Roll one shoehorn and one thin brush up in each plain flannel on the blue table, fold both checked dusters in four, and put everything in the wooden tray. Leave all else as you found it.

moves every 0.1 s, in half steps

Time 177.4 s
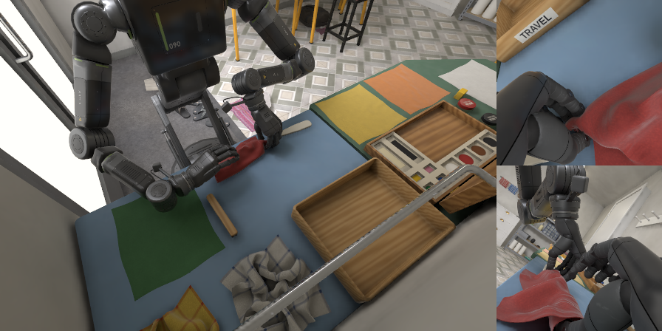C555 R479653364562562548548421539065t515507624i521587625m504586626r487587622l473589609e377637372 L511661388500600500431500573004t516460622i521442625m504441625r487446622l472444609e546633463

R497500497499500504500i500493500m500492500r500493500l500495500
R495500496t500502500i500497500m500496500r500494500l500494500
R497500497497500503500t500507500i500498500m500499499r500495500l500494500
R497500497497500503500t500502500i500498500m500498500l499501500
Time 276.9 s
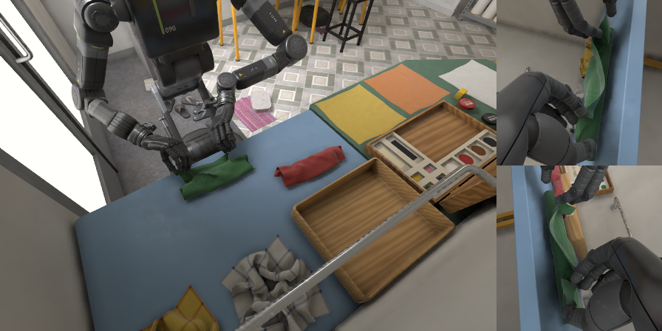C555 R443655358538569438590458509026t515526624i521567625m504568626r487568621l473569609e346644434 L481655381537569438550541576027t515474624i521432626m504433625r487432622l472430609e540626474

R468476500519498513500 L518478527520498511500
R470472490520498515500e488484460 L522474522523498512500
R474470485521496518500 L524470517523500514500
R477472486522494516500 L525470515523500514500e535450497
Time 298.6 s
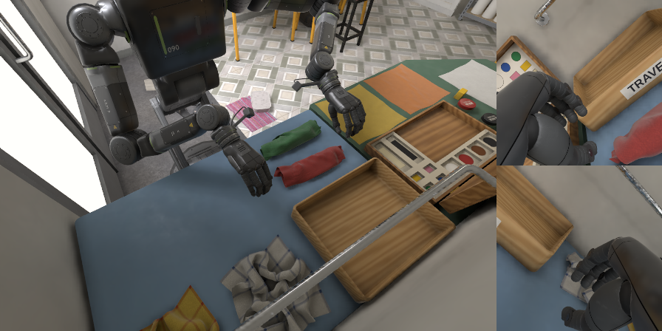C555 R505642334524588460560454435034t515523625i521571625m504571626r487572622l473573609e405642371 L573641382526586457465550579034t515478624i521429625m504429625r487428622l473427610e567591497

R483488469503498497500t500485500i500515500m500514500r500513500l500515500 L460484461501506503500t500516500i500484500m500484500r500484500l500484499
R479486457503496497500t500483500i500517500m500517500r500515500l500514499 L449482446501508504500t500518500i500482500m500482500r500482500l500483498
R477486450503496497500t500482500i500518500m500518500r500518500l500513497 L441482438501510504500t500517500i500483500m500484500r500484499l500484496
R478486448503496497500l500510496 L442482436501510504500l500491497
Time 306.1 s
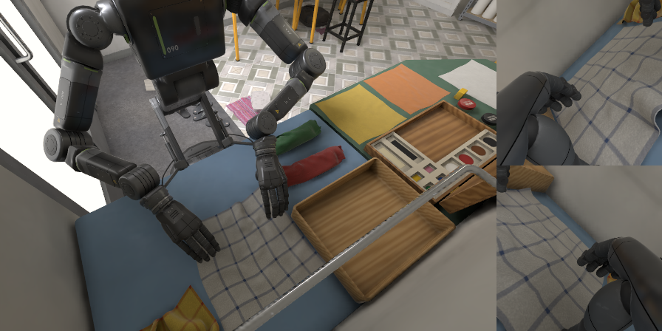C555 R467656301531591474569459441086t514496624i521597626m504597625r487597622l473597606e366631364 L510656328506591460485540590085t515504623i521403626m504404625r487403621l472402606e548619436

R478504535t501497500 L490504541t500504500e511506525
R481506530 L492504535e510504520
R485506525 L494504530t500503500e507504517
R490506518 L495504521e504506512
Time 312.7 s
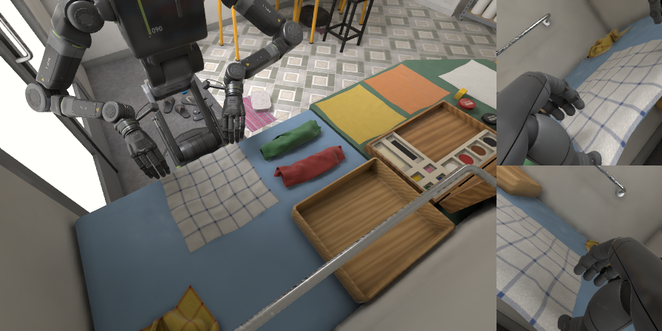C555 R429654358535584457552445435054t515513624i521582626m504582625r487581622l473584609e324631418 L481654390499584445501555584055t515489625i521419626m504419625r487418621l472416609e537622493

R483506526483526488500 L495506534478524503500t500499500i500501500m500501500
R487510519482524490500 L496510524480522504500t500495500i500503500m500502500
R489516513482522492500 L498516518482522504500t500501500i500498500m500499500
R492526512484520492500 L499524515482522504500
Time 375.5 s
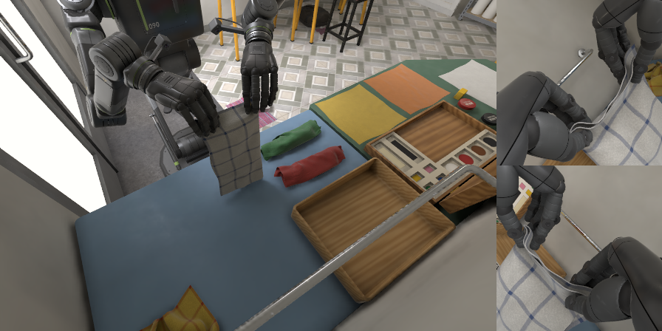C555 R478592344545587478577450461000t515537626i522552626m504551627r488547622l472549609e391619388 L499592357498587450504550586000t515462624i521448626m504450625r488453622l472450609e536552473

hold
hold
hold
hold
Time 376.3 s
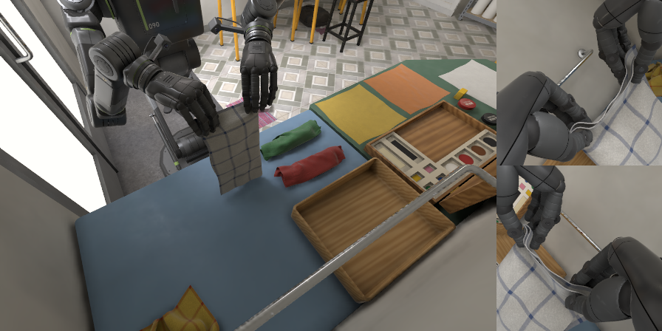C555 R478592344545586478577450461000t515537626i522552626m504551627r488547622l472549609e391619388 L499592357498586450504550586000t515462624i521448626m504450625r488453622l472450609e536552473

hold
R499498502
hold
hold
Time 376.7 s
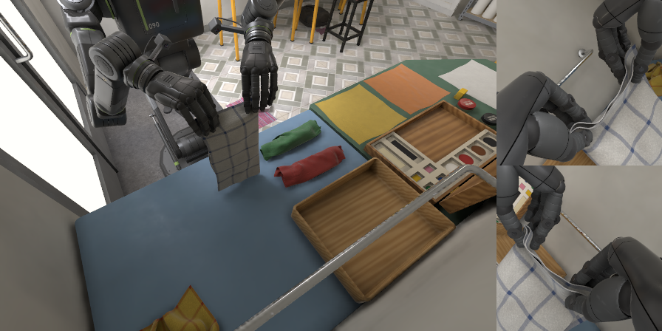C555 R478592344545586478577450461000t515537626i522552626m504551627r488547622l472549609e391619388 L499592357498586450504550586000t515462624i521448626m504450625r488453622l472450609e536552473

hold
hold
hold
hold
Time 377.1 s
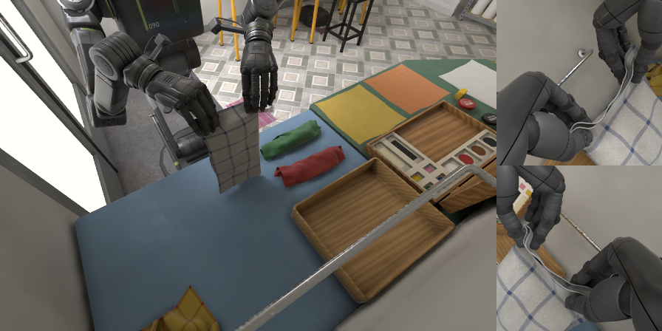C555 R478592344545586478577450461000t515537626i522552626m504551627r488547622l472549609e391619388 L499592357498586450504550586000t515462624i521448626m504450625r488453622l472450609e536552473

hold
hold
hold
R492500510 L494500511
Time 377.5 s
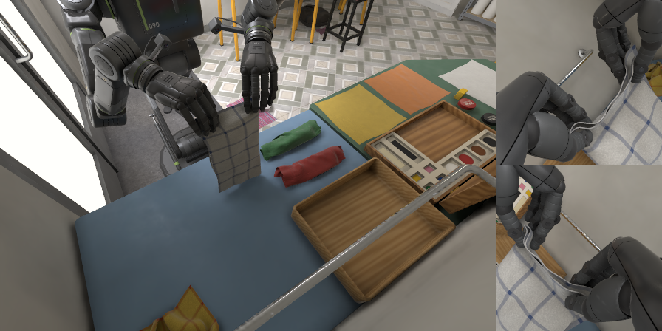C555 R478592345545586478577450461000t515537626i522552626m504551627r488547622l472549609e391619388 L499592357498586450504550586000t515462624i521448626m504450625r488453622l472450609e536552473

R487504519 L489504520
R482508528 L484508528
R481512531 L481512531
R480516533 L479516535
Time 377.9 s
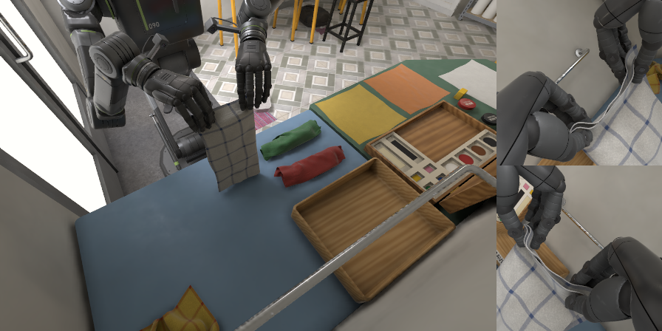C555 R475594350545586477577450461000t515537626i522552626m504551627r488547622l472549609e388623390 L496594363498586450504550586000t515462624i521448626m504450625r488453622l472450609e538554475

R481516531 L480516533
R481518531 L481520531
R481522531 L481522530
R481524530 L483524530
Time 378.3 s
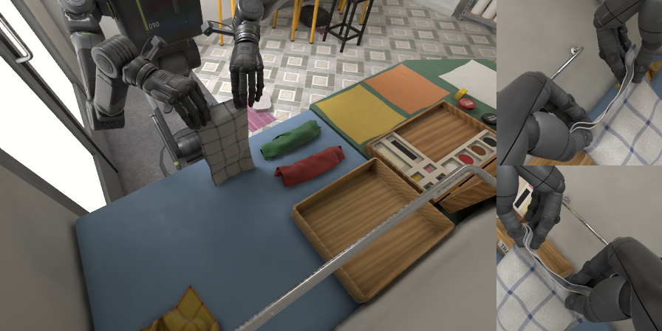C555 R471598355545586477577450461000t515537626i522552626m504551627r488547622l472549609e384628393 L492598368498586450503550586000t515462624i521448626m504450625r488453622l472450609e540559478

R482524528 L484524528
R484524528 L484526528e504512506
R485526526501500503500 L483526526502500501500e506514506
R483526526 L483526526e506516506
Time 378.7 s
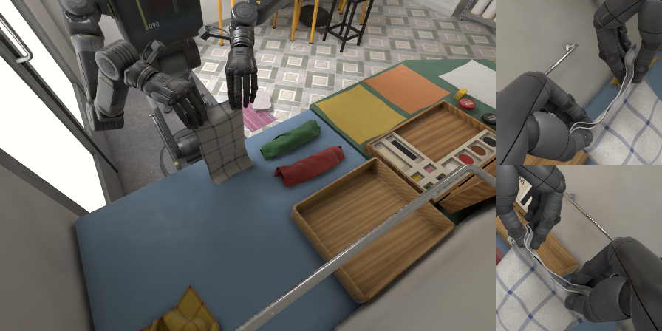C555 R468604362544587478578450461000t515537626i522552626m504551627r488547622l472549609e380633397 L489604374498587450503550587000t515462624i521448626m504450625r488453622l472450609e541562479

R483528526 L485528526503500499500
R485526526501498503500 L485526526503502499500
R485528526 L485528526
R486526523501500503500 L486526523503500499500
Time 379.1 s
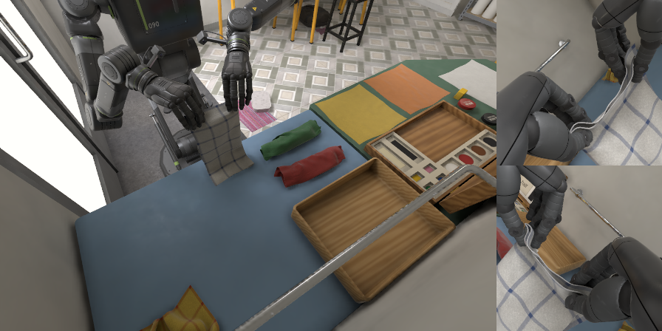C555 R465611367543588479578452461000t515537626i522552626m504551627r488547622l472549609e375637401 L486610380498587451504549587000t515462624i521448626m504450625r488453622l472450609e542566480

R489524520 L487524519504500499500
R491518514501500503500 L490518516
R492512512 L494514513
R496506507
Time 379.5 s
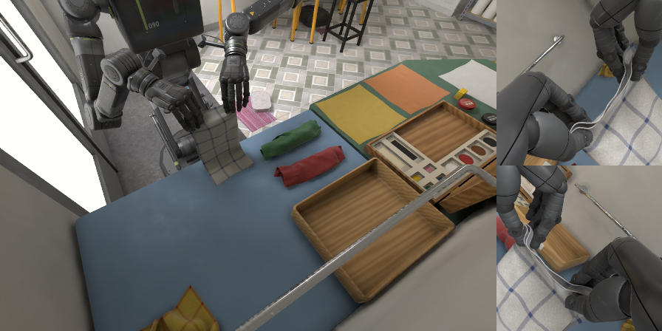C555 R463614369542588479579453461000t515537626i522552626m504551627r488547622l472549609e372639404 L484615382498588453504547588000t515462624i521447626m504450625r488453622l472450609e543569480

hold
hold
hold
hold
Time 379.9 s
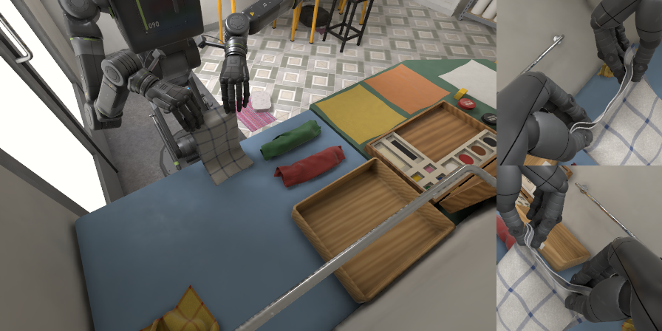C555 R463615369542588479579453461000t515537626i522552626m504551627r488547622l472549609e372640405 L484615382498588453504547588000t515462624i521447626m504450625r488453622l472450609e543569480

hold
hold
R494506511501500504500 L492506510503500499500
R489516520504500508500 L487514521506500500500
R485526526507500511500 L482522528508500501500
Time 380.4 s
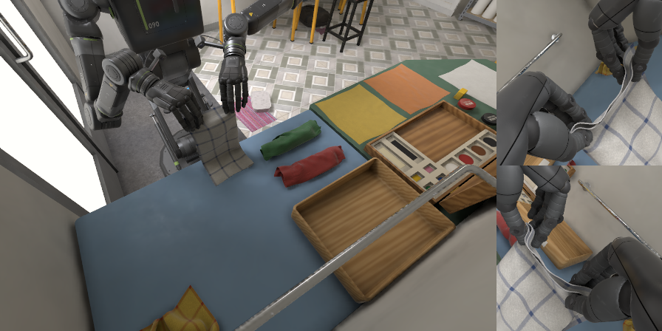C555 R462616370540589480580455460000t515537626i522552626m504551627r488547622l472549609e371640405 L483616383498589454504546589000t515462624i521448626m504450625r488453622l472450609e543570480

R483530530507500515500 L483526530511500499500e501500498
R486530529507500517500 L485528526511500499500e496496492
R488530523507500515500 L488528521513500500500
R492528518509500516500 L490524516513500498500
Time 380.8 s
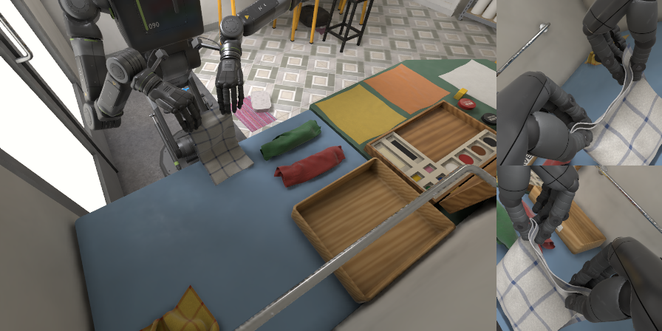C555 R459623377530594485584467458000t515537626i522553626m504551627r488547622l472549609e370641406 L480622389498592462504538592000t515462624i521447626m504450625r488453622l472450609e542570479

R494528513509500518500 L491526514513500498500
R497524508509500518500 L495526509513500498500
R501522503509500516500 L499526504513500498500
R506520496511500517500 L503524497514500496500t500493498
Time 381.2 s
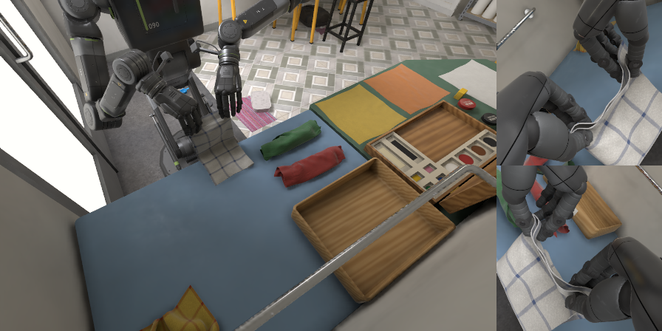C555 R458629378518598491588480456000t515538626i522553626m504551627r488547622l472549609e372640405 L479628391498596471504529596000t516462624i521447626m504450625r488453622l472450609e541569476

R507520492512502519500 L504524493516502497500t500492498i500505498
R510516484512502519500 L508522484516504495500t500490497m500502499
R513516481515502518500 L512522477519506494500t500489497i500506498m500503499
R514516477516502516500 L516522472519508494500t500488496i499508497e479472469
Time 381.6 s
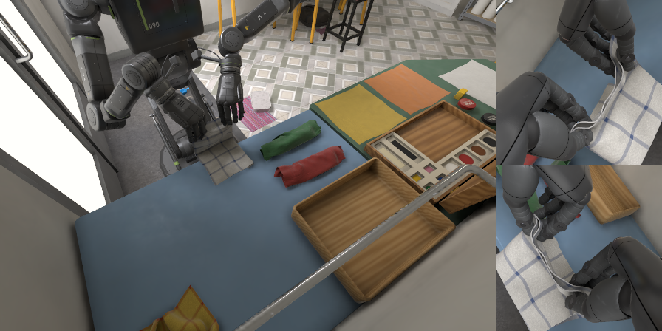C555 R460634376505600501589496454000t515538626i522553626m504551627r488547622l472549609e379636401 L481634388501599483508517598000t516461624i521447626m504450625r488453622l472450609e538567472

R515516475516502516500 L519522470517506493500t501487496e477472469
R515516475516502516500 L518520472516504495500m501504498
R515518475516502516500m500494497 L517522474516502497500i499509497
R515520475518500515500 L517522476515502501500t500487495
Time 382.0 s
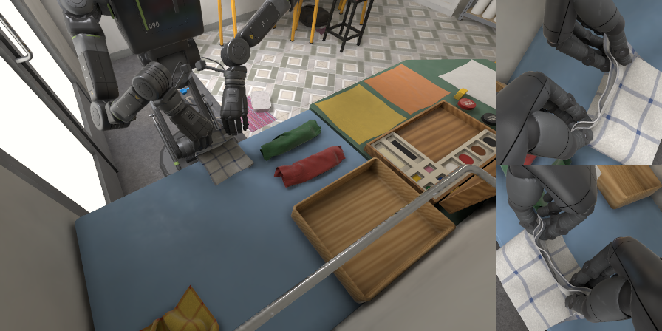C555 R463638371493599513587512453000t515538626i522553626m504550627r488547622l472549609e386632397 L484639383503600495511504599000t516461624i521446626m504450625r488453622l472450609e534562465

R517522476518500515500e528474480 L516524478515500505500
R515524474519500513500e520466473 L517524476514500507500
R515526474521500513500e515460469 L517524476514500509500
R514526473521500512500e517458470 L516524478513500511500
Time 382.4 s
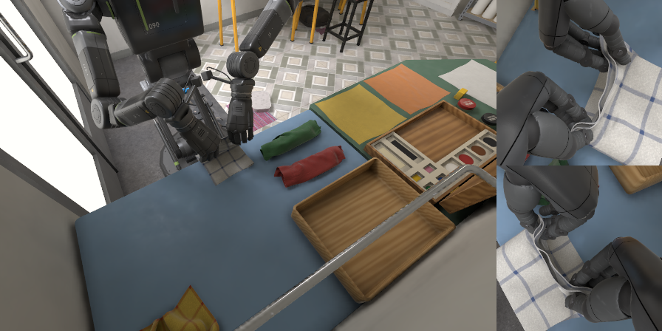C555 R466642367484596525586526456000t515538626i522553626m504550627r488547622l472549609e391625392 L487643378499600505512496599000t516461624i521447626m504450625r488453622l472450609e531564461

R514528471520500511500e517458474 L515526480511500510500
R514528473516500508500e519460477 L516526478510500508500
R515528475513500506500e519462481 L515526480509500505500
R513530475511500506500e524464485 L515528480507500504500
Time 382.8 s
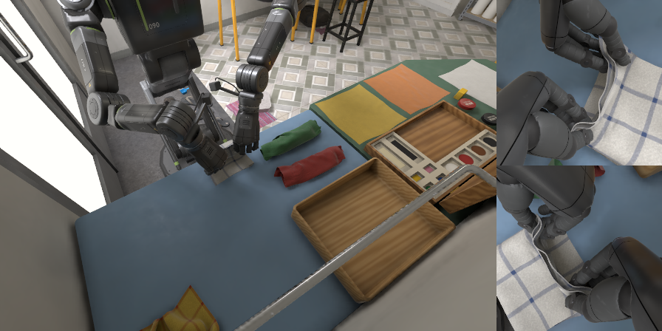C555 R470649361476589539583539461000t515538626i522553626m504550627r488547622l472549609e395617388 L490650373492599514512488598000t516461624i521447626m504450625r488453622l472450609e528570457

R513528475509500505500e530468491 L513526481506500502500
R512528477507500504500 L512526483506500502500
R509524480505500504500 L512522485504500501500
R507520486504500501500 L510518491502500501500
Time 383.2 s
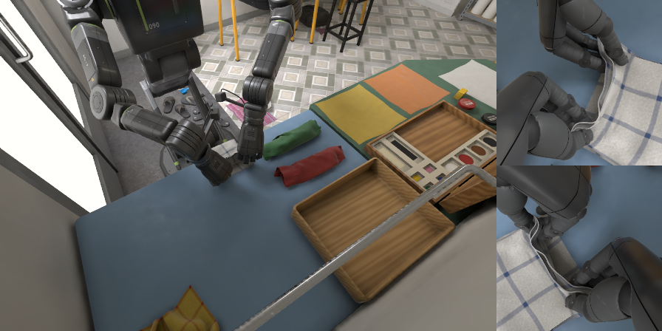C555 R472655357472585544581545463000t515538626i522553626m504550627r488547622l472549609e402611387 L493655369489598517512484598000t516461624i521447626m504450625r488453622l472450609e526576454

R503514491502500501500 L506512494
L503506497500500500500
R498500499
hold
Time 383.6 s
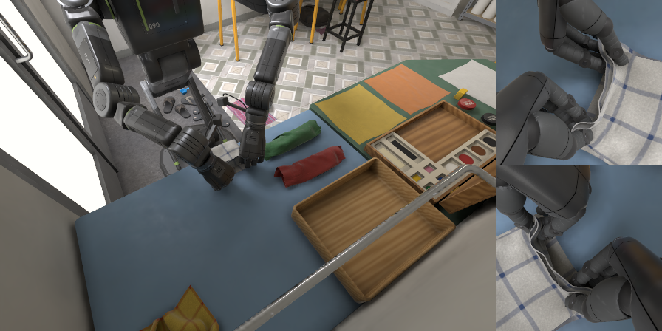C555 R473657355472585545581546464000t515538626i522553626m504550627r488547622l472549609e404610387 L493657368489598518512484598000t516461624i521447626m504450625r488453622l472450609e525578453

hold
Rt501516495i498491497m500496498r500502500l500501500 L501500504t500489496i499507497m500502499r499498500l500499500
Rt500506497i499500499m500504499r500508500l499505500 L500500506t499498498i500499499m500495500r499492500l499494501
R497498503t500493498i499509499m500515500r499517500l499515501 L499500508t499508500i500487501m500488500r499483500l499485501
R498498506t499489499i500512499m501513500r500514500l500517500 Lt499512500i500487499m500485500r500486500l500482500
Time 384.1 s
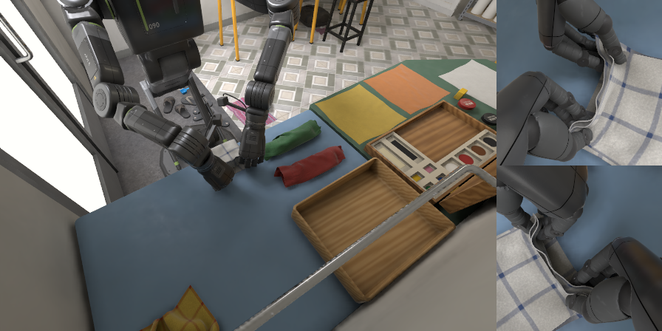C555 R473657355472585545581546464001t516539624i521555626m504555626r487554622l472554610e403610387 L494657369489598518512484598002t516461623i521444626m504445625r487446622l471445610e525578454

R497496508t499486500i500514499m501513499r501508499 L496498505t499513501i500489499m500488500r501492499l501487500
Rt500492501i500507500m500505499r500506500l500507499 L496498505t500507500i500496499r501493500l501494499
Rt500497500r500505500l500503500 L498498506t500502500l501498499
R499496504l500502500 L499498504
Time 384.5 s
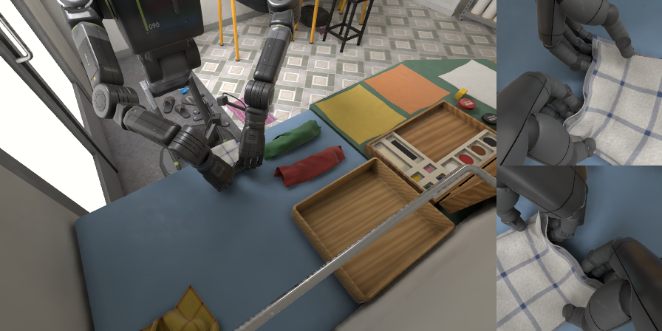C555 R473657356472585545581546464026t515526625i521567626m504566625r487565622l472568609e403611387 L493657369489598518512484598025t515473624i521433625m504434625r488434622l472432609e525578454

Rt500501500i500499500 Lr500499500
hold
R499498502
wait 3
R502496494498500499500 L503496497
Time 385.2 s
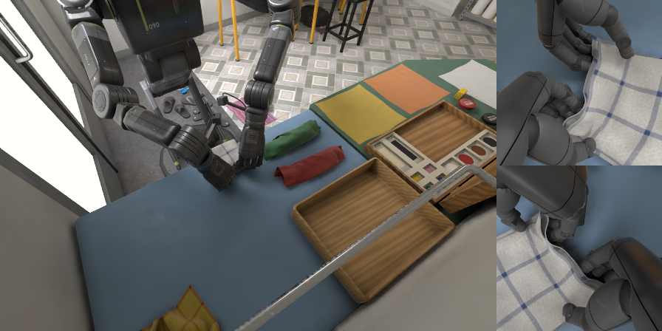C555 R473657356472585545581546464024t515527625i521566626m504566625r487567622l472569609e403611387 L493657369489598518512484598025t515473624i521433625m504434625r488433622l473431609e525578454

R505496485496500499500 L510494489
R508496477493500496500 L517494481
R509496474489502494500 L520492477
R510490470486504493500 L521488476497498497500
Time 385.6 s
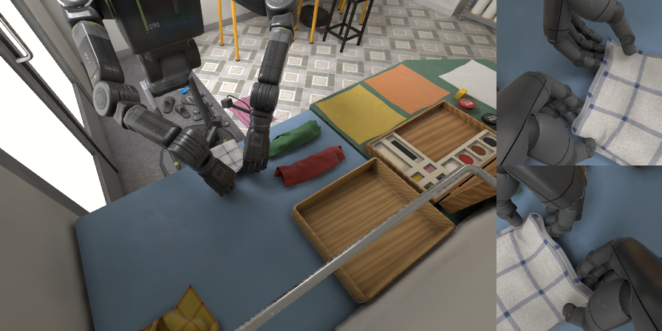C555 R475657351475588540582541460024t515527625i521566626m504566625r487567622l472569609e404609387 L497656365489598518512484598025t515473624i521433625m504434625r488433622l473431609e524580453

R511486468484504492500 L521488476493496496500e489496490
R505484474482504492500 L519486481490494492500
R499482485482504492500 L517482489490494492500
R492478491484506492500 L512476496490494492500
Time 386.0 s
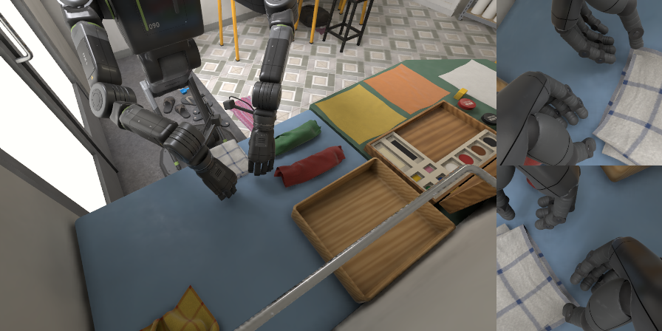C555 R476654345482594530583531453024t515527625i521566626m504566625r487567622l472569609e402609386 L501654361493599511508489599025t515473624i521433625m504434625r488433622l473431609e523578452

R492472493484506492500 L510474501489494494500
R489468494486506493500 L509468505489494494500
R489464496486504493500 L508466507491494495500
R487464495487504494500 L507462504491496495500
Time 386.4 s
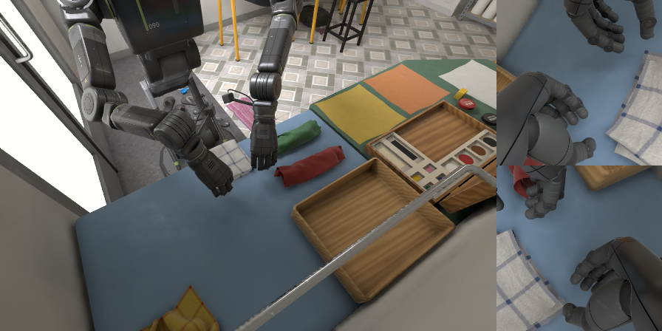C555 R475648344487597521582522448024t515527625i521566626m504566625r487567622l472569609e395612385 L503648361497600505504495600025t515473624i521433625m504434625r488433622l473431609e526572454

R487466495489504494500 L506464506491496495500
R491470497493504496500 L504470506495496496500
R492476497494502498500 L504476506497496497500
Le498486499
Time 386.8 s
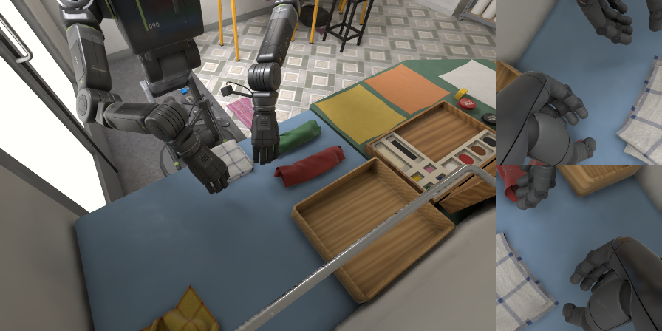C555 R473642342491598515582516445024t515527625i521566626m504566625r487567622l472569609e391612384 L505642362500600500501500600025t515473624i521433625m504434625r488433622l473431609e528567457

R497492501498500499500 L499494502
hold
hold
hold
